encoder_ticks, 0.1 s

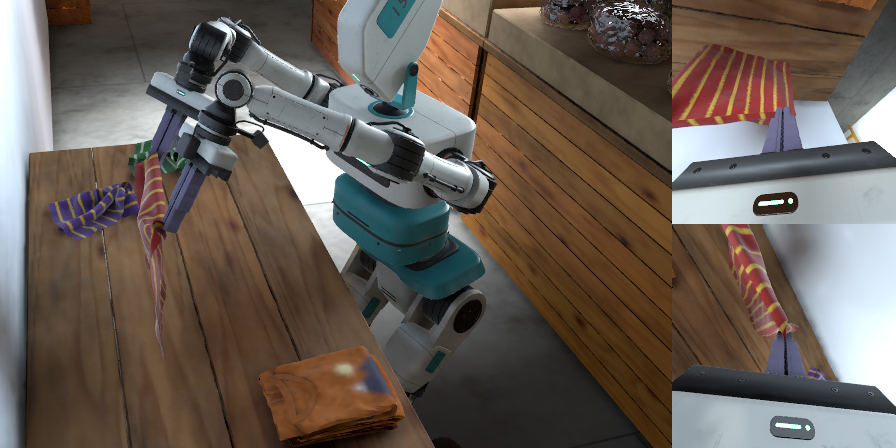R joints 127 19 -96 73 -83 89 -164, 592 -97 1135, 50 0 -87, 52 -80 30, 2. L joints 123 12 -97 50 -83 86 -146, 664 119 1135, 50 -1 -87, 5 100 2, 2. Torso joints 262. Base. Camera 1146 1174 1864, -53 -66 -53, -80 60 6
3492,2268,959,2876,1105,3057,185,2,3443,2188,939,2619,1102,3028,390,2,262,0,0,2048

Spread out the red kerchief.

3493,2269,960,2877,1105,3058,185,2,3443,2188,938,2619,1101,3029,392,3,262,0,0,2048
